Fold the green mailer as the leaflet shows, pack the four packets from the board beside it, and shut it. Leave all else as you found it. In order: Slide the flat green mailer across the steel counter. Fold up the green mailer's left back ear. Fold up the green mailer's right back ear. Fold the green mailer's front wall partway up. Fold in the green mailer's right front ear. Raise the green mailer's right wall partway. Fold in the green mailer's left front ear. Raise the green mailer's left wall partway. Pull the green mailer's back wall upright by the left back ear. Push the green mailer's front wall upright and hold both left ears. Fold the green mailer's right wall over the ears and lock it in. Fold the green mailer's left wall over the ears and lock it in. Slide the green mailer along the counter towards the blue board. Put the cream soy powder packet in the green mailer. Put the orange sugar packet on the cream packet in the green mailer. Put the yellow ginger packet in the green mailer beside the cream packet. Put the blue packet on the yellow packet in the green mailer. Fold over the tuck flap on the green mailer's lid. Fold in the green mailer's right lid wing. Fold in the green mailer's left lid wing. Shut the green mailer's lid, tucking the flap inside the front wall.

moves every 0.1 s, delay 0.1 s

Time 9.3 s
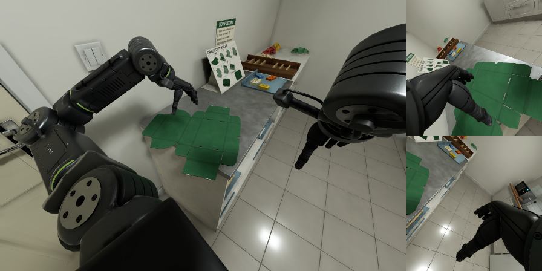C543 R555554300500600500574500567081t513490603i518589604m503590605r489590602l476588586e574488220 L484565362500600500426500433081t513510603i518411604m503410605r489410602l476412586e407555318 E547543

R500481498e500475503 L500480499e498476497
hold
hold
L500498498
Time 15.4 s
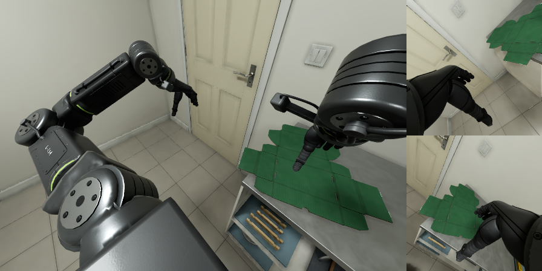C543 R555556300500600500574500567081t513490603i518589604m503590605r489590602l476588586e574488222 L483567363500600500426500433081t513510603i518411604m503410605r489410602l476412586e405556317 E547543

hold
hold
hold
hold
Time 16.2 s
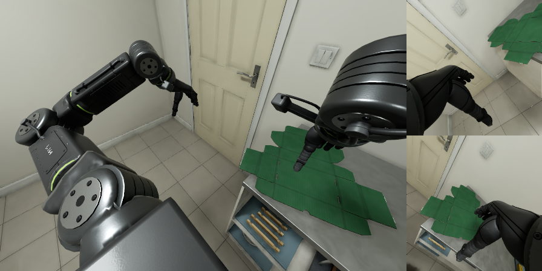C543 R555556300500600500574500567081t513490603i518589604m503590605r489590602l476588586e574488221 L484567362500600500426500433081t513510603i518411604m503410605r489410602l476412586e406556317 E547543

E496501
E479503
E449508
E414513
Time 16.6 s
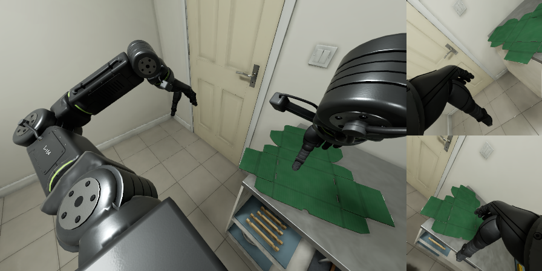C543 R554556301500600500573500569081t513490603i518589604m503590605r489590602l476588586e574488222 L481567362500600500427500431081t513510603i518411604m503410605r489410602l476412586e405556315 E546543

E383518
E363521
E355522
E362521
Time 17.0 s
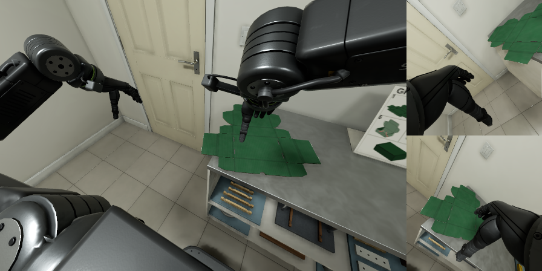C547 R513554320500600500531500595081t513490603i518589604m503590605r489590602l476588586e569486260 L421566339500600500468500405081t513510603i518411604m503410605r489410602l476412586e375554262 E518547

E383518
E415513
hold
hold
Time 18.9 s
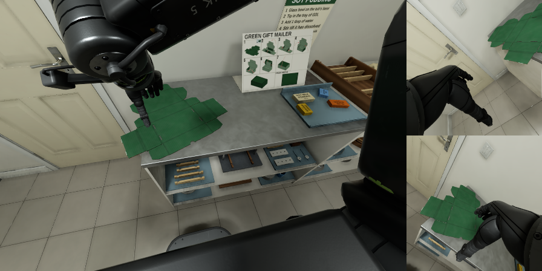C552 R467553316500600500480500598081t513490603i518589604m503590605r489590602l476588586e545485292 L377564287500600500520500402060t513511603i513412604m505463562r492466556l482468553e376553197 E488552

Ri499500500m500489500r500496501 Lr500500499
Ri497500500m500467492r500476499l501487505
Ri496500500m501452473r501449481l504461502 Ll500500499
Ri496500500m502460461r502450459l506447481
Rm502479466r503470456l505459462
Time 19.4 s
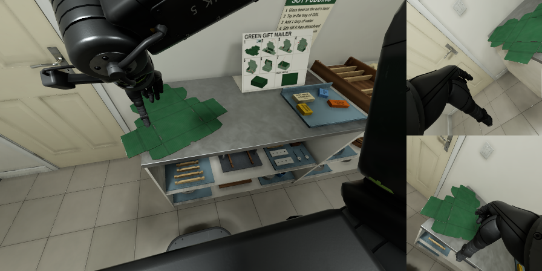C552 R467553316500600500480500598071t513490603i515589604m504557597r488563600l477573591e545485292 L377564287500600500520500402060t513511603i513412604m505463562r492466556l483468551e376553197 E488552

Rl503483464
Rm500499493l501498482
Rr500501497
R501500499r500500499l501500498
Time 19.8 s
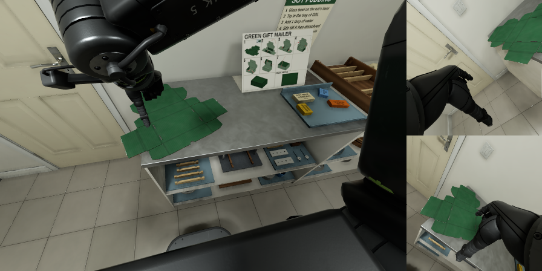C552 R467553316500600500480500598060t513489603i513588604m505536563r491534557l482532553e545485292 L377564287500600500520500402060t513511603i513412604m505463562r492466556l482468551e376553197 E488552

R499503496496502503500r500500499
R493508491489505508500e499506508
R484514483477510516500l500500499e500511515
R473517474465516524500e500518522
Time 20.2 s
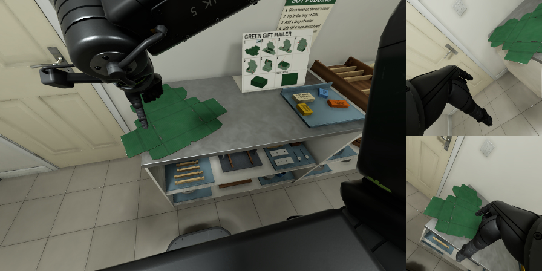C552 R465555314494599491484508598060t513489603i513588604m505537562r492534556l483532551e545486294 L377564287500600500520500402060t513511603i513412604m505463562r492466556l482468551e376553197 E488552

R463516466452525531500e501526530
R452509463439534537500e501534536
R444497467426545540500l500501499e503543541
R438483482413557541500e504552544
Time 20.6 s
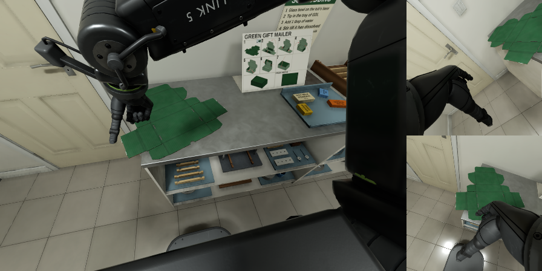C552 R450558302452571449501558581060t513489603i513588604m505537562r492534556l482532551e545495303 L377564287500600500520500402060t513511603i513412604m505463562r492466556l482468551e376553197 E488552

R438470507402567539500e506562545
R444466542391576535500e508570544
R457473582383583531500e510575540
R478492621377588528500e512578534
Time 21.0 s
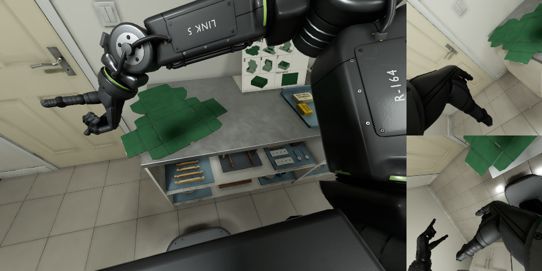C552 R429546309403490476494599484060t513489603i513587604m505537562r492534556l482533550e547513316 L377564287500600500520500402060t513511603i513412604m505463562r492466556l482468551e377553197 E488552

R508518651377592527500e516574526
R543546668382596527500
R579568666391598525500
R608581647404598522500
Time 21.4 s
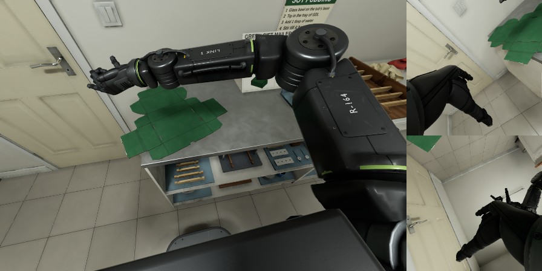C552 R436554361440505580423521440060t513489603i513587604m505537562r492534556l482533550e552533323 L377564286500600500520500402060t513511603i513412604m505463562r492466556l482468551e377553196 E488552

R627584615418594518500
R633578580430589513500
R628568547441580509500
R615557521449571505500e518508498
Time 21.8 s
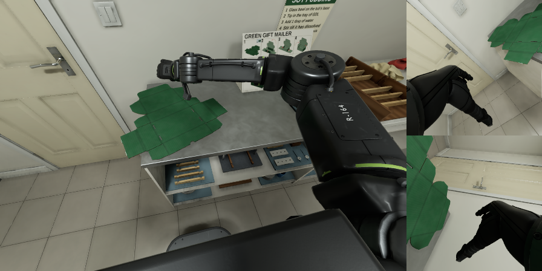C552 R472578390507565576403487520060t513489603i513587604m505537562r492534556l482533550e558540323 L377564286500600500520500402060t513511603i513412604m505463562r492466556l482468551e376553196 E488552

R598545503457560503500e515504498
R578533492465548501500e510501499
R557523488474536500500e507501499
R538514489483524499500
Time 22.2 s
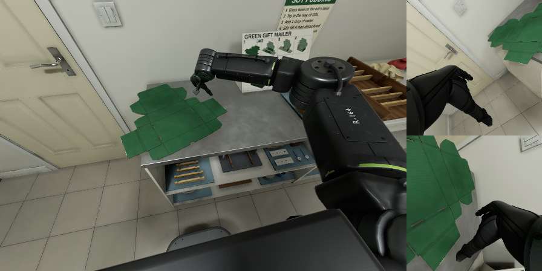C552 R504594390537591521437508577060t513489603i513587604m505537562r492534556l482533550e565543322 L377564286500600500520500402060t513511603i513412604m505463562r492466556l482468551e376553196 E488552

R521507493490514499500
R510502496
hold
hold
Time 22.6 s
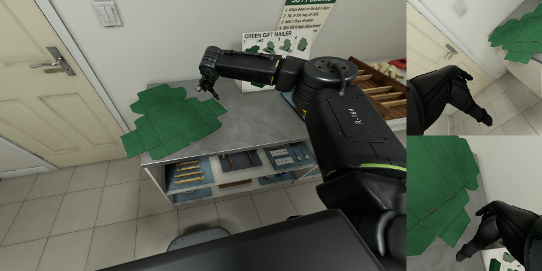C552 R509596388539592508447516583060t513489603i513587604m505537562r492534556l482533550e566543322 L377564286500600500520500402060t513511603i513412604m505463562r492466556l482468551e376553196 E488552

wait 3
R502499499
R503499498
hold
hold
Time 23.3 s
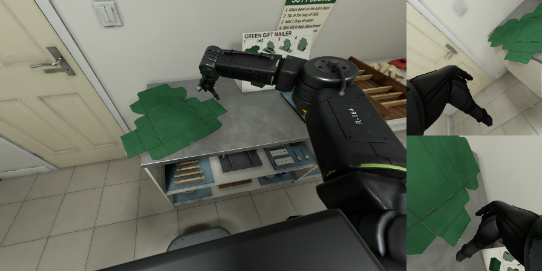C552 R509596388540591508447516583060t513489603i513587604m505537562r492534556l482533550e566543322 L377564286500600500520500402060t513511603i513412604m505463562r492466556l482468551e376553196 E488552

R501499499
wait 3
L501500499
L499502499500498499500
L497505500500497497500e500504500
L495509500501495495500e501509500
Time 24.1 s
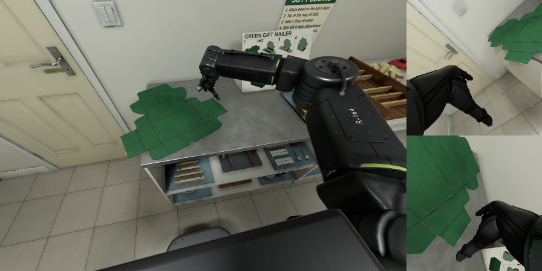C552 R509596388540591508447516583060t513489603i513587604m505537562r492534556l482533550e566543322 L377564286501600500521500402060t513511603i513412604m505463562r492466556l482468551e376553196 E488552

L493513501501494493500e501512501
L492518502501492492500e501517503
L491522503501491490500e502520503
L492526506500490489500e501523506
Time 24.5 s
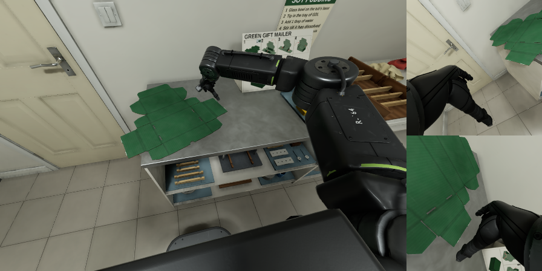C552 R509596388540591508447516583060t513489603i513587604m505537562r492534556l482533550e566543322 L374569287508600501527499404060t513511603i513412604m505463562r492466556l482468551e377558196 E488552

L494530509500490487500e501526510
L497535513500490486500e502530511
L501538517500490485500e502531516
L505541522500491485500e503533521
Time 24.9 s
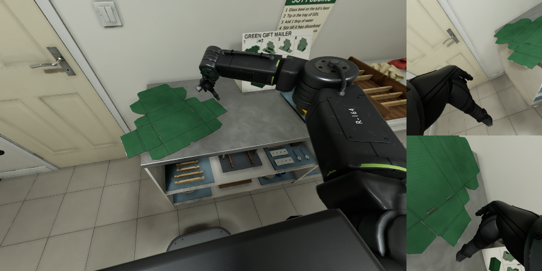C552 R509596388540591508447516583060t513489603i513587604m505537562r492534556l482533550e566543322 L373578290522598502537494407060t513511603i513412604m505463562r492466556l482468551e377566200 E488552

L512542528499492485500e503534525
L518543534498494485500e503534532
L526542540498496485500e503532538
L533540546497498487500e503528544
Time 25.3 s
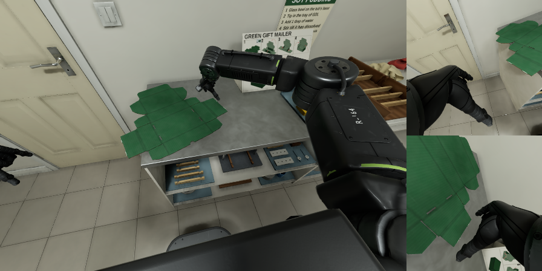C552 R509596388540591508447516583060t513489603i513587604m505537562r492534556l482533550e566543322 L375590297536593503543487411060t513511603i513412604m505463562r492466556l482468551e378574205 E488552

L540537550497500489500e503524549
L546532553496501492500
L550527554496503494500e504513556
L552522553496504497500e504507559
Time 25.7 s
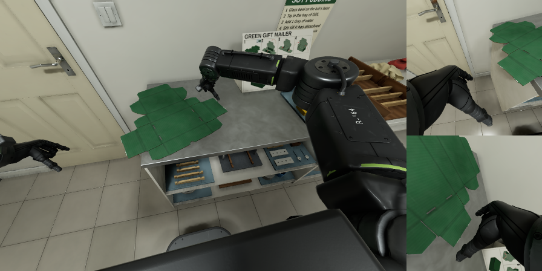C552 R509596388540591508447516583060t513489603i513587604m505537562r492534556l482533550e566543322 L388603314549587499541476412060t513511603i513412604m505463562r492466556l482468551e379583224 E488552

L553517552496505501500e505500559
L551512549496506504500e505493559
L546508545497506508500e505486557
L541504541497505511500e505480554
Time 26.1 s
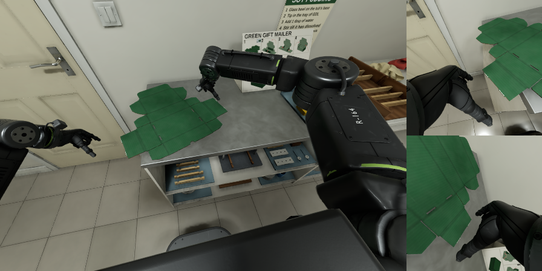C552 R509596388540591508447516583060t513489603i513587604m505537562r492534556l482533550e566543322 L402609328549587492536471411060t513511603i513412604m505463562r492466556l482468551e380583237 E488552

L534501537498504513500e505476550
L526498533498503515500e505472546
L518496529499503516500e505470540
L511494525500502517500e506470536
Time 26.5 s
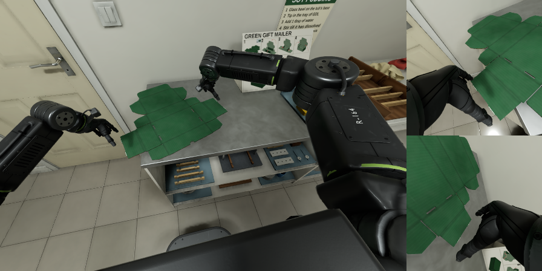C552 R509596388540591508447516583060t513489603i513587604m505537562r492534556l482533550e566543322 L413610340537592486535472410060t513511603i513412604m505463562r492466556l482468551e382577253 E488552

L505493522501501517500e506470531
L500492519501500516500e505470526
L496491516501499514500e504472520
L494491513501499513500e504475517
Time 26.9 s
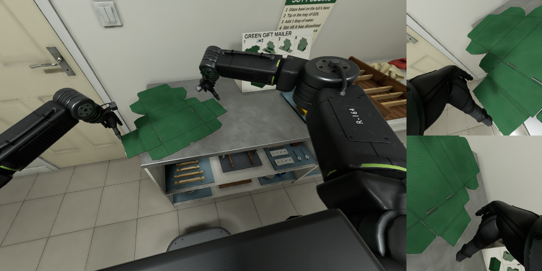C552 R509596387540591508447516583060t513489603i513587604m505537562r492534556l482533550e566543322 L415609348519597485538479410060t513511603i513412604m505463562r492466556l482468551e383565265 E488552

L494491510502499511500e504481513
L494493507501500509500e503485509
L496494504e502489506
L498497502501500503500
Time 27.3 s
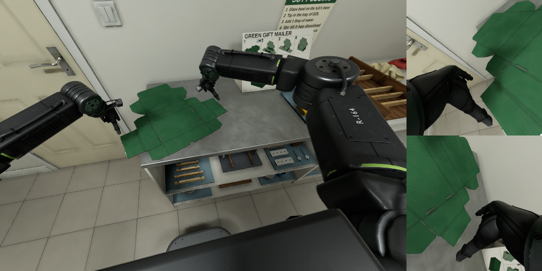C552 R509596387540591508447516583060t513489603i513587604m505537562r492534556l482533550e566543322 L412607352508599487541485410060t513511603i513412604m505463562r492466556l482468551e384559268 E488552

hold
R501499499
hold
hold
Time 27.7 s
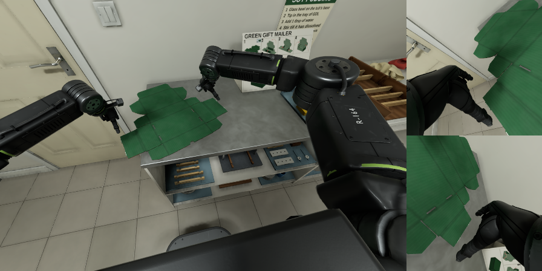C552 R509596387540591508447516583060t513489603i513587604m505537562r492534556l482533550e566543322 L412606352506599488541486410060t513511603i513412604m505463562r492466556l482468551e384559268 E488552

hold
hold
L501498498
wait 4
R499509515504495496500 L502520497e502501503
R498518531508490491500 L504539496e503506503
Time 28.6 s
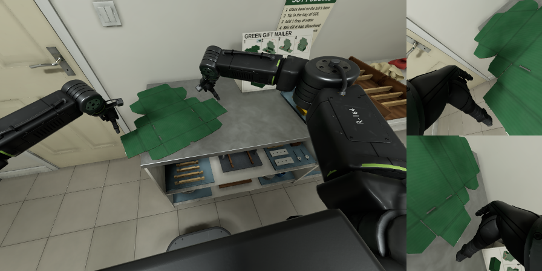C552 R509596388540591508447516583060t513489603i513587604m505537562r492534556l482533550e566543322 L412606352506599488541486410060t513511603i513412604m505463562r492466556l482468551e384558268 E488552

R496528545511485487500 L504552495
R496533550512484485500 L504551495
R496540549513484485500 L503541496500499500500
R497546545513485486500 L503530496
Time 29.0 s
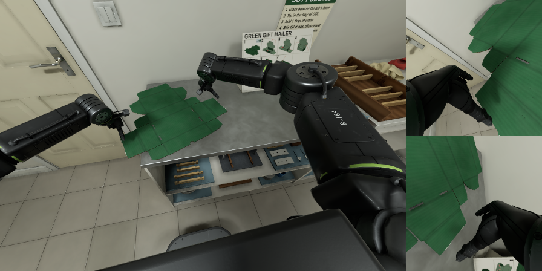C552 R509602399547586520439516578060t513489603i513587604m505537562r492534556l482533550e558547323 L413619351506599487541486410060t513511603i513412604m505463562r492466556l482468551e385561268 E488552

R499552530510489490500 L502518496
R500552516506493494500 L501508498500500500500
R501545504
R502535499
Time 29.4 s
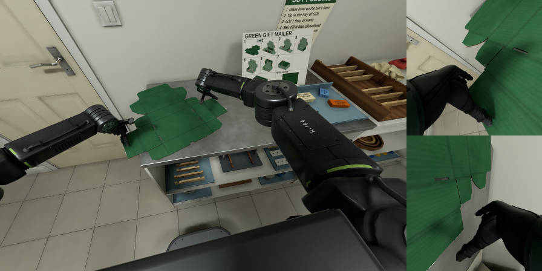C552 R508619412554576535431516571060t513489603i513587604m505537562r492534556l482533550e543561322 L414627350506599487542486410060t513511603i513412604m505463562r492466556l482468551e386565268 E488552

R502521497
hold
R502504498 L501499499
R502501498
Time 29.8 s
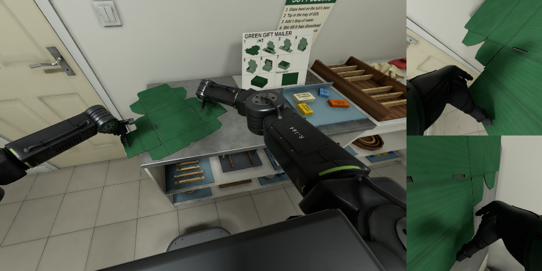C552 R508626411554576536431516570060t513489603i512587604m505537562r492534556l482533550e541564321 L414627350506599487542486410060t513511603i513412604m505463562r492466556l482468551e386565268 E488552

hold
Ri501502499
hold
Ri502503499
R502500497 L501499498
R506499490499502501500e511492503 L502500494500502500500
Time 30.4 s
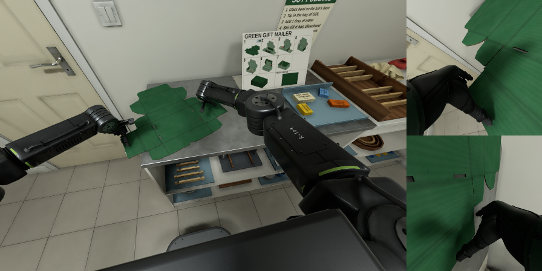C552 R508626412554576537430515570060t513489603i512588604m505537562r492534556l482533550e541564321 L414627350506599487542486410060t513511603i513412604m505463562r492466556l482468551e386565268 E488552

R511498480498504502500e528488504 L504500490500504500500
R518498467496505504500i502503499e546485505 L505500486500506500500
R524498457494506505500i502503499e555485502 L507499483500508500500
R527498451493507506500e559486497 L507499482500509500500
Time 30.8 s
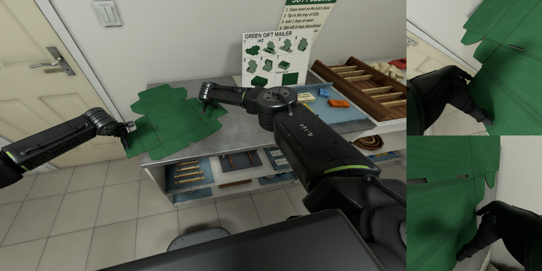C552 R511626406553578534433515572061t513489603i513589604m505537562r492534556l482533550e549561322 L414627347506599487538486409060t513511603i513412604m505463562r492466556l482468551e385565266 E488552

R528498448493507507500e554488496 L507499481500509500500
R527499448493507507500i501501500 L507499482500509500500
R526499449493507507500 L507499482500509500500
R524499451493508507500 L507499484500509500500
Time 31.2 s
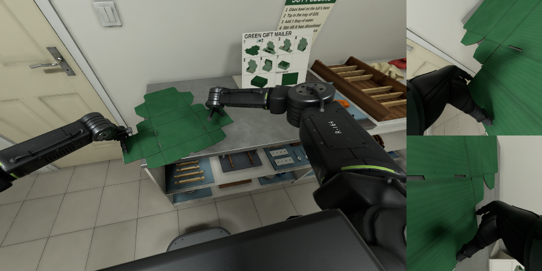C552 R519626390549583525437515576062t513489603i514591603m505537562r492534556l482533550e567557321 L416627342504599487529486405060t513511603i513412604m505463562r492466556l482468551e382564263 E488552

R523499453493508507500i500499500 L507500485500509500500
R522499454494508507500 L507500486500509500500
R522499454494507507500i499498501 L508500486500509500500
R521499454494507507500e533497484 L508500486500509500500
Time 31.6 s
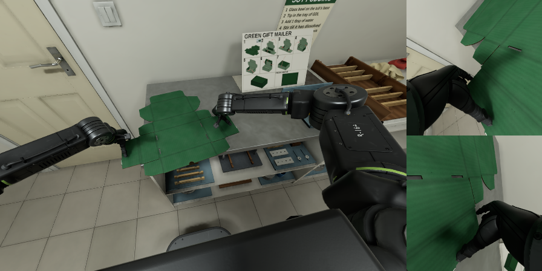C552 R526626374544589515442514580062t513489603i514591603m505537562r492534556l482533550e583556316 L418627337502599486519486403060t513511603i513412604m505463562r492466556l482468551e380564259 E488552

R521499454494507507500i499498501e532495483 L509499486500509500500
R521498455494507507500i500497501e532497481 L509499487500509500500
R519499456494507507500e529499481 L509499488500508500500
R516499463495506506500 L507499490500507500500
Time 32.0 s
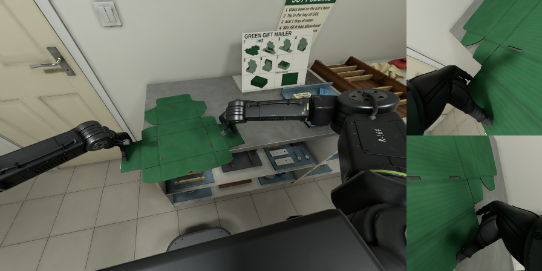C552 R531626362538592509446514583061t513489603i513589604m505537562r492534556l482533550e591555312 L420627334501599486510486401060t513511603i513412604m505463562r492466556l482468551e379563257 E488552

R512496472496505504500 L506497493
R507482485 L503486497499503500500
R501468493498501502500 L501475502500503500500t500497501i500503501
R489465488498498506500i500501500 L502473509500512500500t500492501i500508501
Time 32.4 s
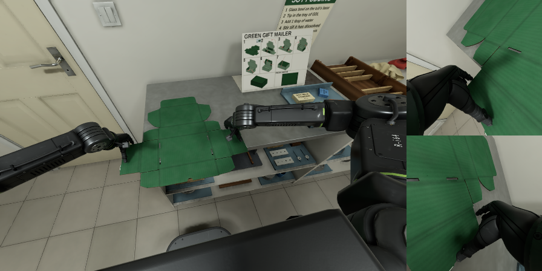C552 R534622354534594503450515585060t513489603i513588604m505537562r492534556l482533550e599553306 L422624332500599486505486401060t513510603i513413604m505463562r492466556l482468551e378562256 E488552

R476471476498494512500 L504479514500522500500t500489501i500511501
R465479466497492516500 L507486517501530499500t500494500i500503500
R459485460496490518500e504500497 L508490518501534498500t500496500i500499499
R455488459496489518500e499501501 L508491518503535498500t500496500i500500499
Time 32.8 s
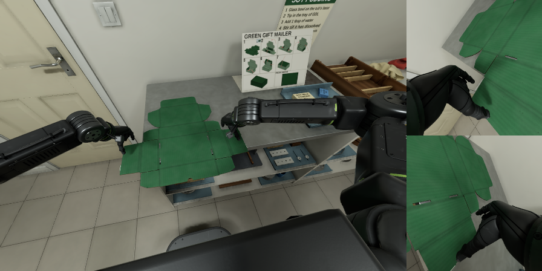C552 R525614346521598503442510581061t513489603i513589604m505537562r492534556l482533550e601552305 L424619337497599486479486403046t513501604i513420606m505463562r492466556l482468551e378560258 E488552

R452491459496488518500e493503505 L508492518504536497500i500503499
R449495461496487515500 L507492517505535496500i500504500
R447499464497485512500 L507493516506535495500t500490500i500509501r500500499l500499499
R444505469498484508500 L507493516507535493500t500499500i500501500r499500500
